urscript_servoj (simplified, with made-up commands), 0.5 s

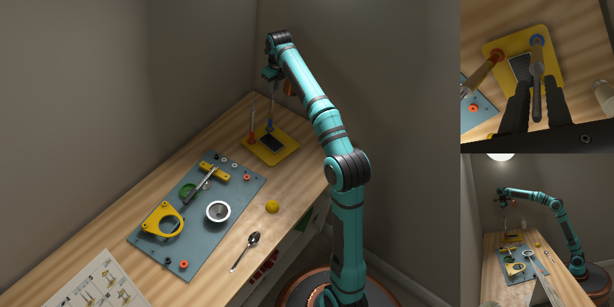R joints 9 18 64 0 98 165, 817 -121 263, 0 0 -100, 11 -99 0, 18. Base. Camera -181 640 1347, 56 -31 -77, -49 -87 0
servoj([0.1585, 0.3113, 1.1230, -0.0002, 1.7070, 2.8750])
rq_move(213)
set_base([0.000, 0.000, 0.0000])

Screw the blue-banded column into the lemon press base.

servoj([0.1580, 0.3128, 1.1208, -0.0022, 1.7078, 1.8119])
set_base([0.000, 0.000, 0.0001])
